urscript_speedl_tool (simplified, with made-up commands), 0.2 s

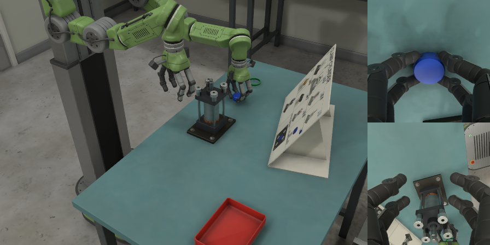R -58 693 1078, 0 100 0, -62 0 78, 59, tips 18 -37 146, 18 37 146, -18 37 146, -18 -37 146. L 176 919 1363, 0 100 0, 62 0 -78, 22, tips 19 19 145, 18 -19 145, -18 -18 145, -18 19 145. Base. Camera 935, -3 61 79, 100 5 0

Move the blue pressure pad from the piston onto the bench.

right: speedl(in_tool([0.000, 0.000, 0.000, 0.00, 0.00, 0.00]), a=5)
right: rq_move(136)
right: set_thumb([0.000, 0.000, 0.000])
right: set_index([0.000, 0.000, 0.000])
right: set_middle([0.000, 0.000, 0.000])
right: set_ring([0.000, 0.000, 0.000])
left: speedl(in_tool([0.000, 0.000, 0.000, 0.00, 0.00, 0.00]), a=5)
left: rq_move(241)
left: set_thumb([0.000, 0.005, 0.003])
left: set_index([0.000, -0.008, 0.003])
left: set_middle([0.000, -0.008, 0.005])
left: set_ring([0.000, 0.005, 0.003])
set_base([0.000, 0.000, 0.00])
